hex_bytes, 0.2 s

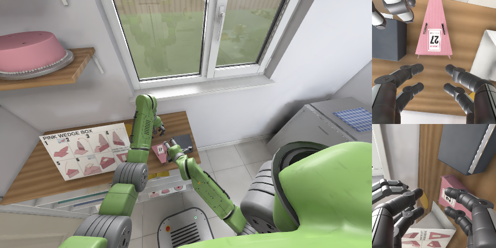R -97 645 363, -43 55 72, 28 84 -47, 35, tips 18 -25 147, 18 26 147, -18 25 147, -18 -26 147. L -185 625 445, -2 100 5, -94 -1 -33, 35, tips 18 26 147, 18 -25 147, -18 -25 147, -18 25 147. Base. Camera 1661, 0 77 64, 100 0 0

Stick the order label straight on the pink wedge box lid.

8F38197D67FE8AE875B918008008008008008008008008008008008008427FF85C80D805800E1980077B80080087780080087680080078A800800800800
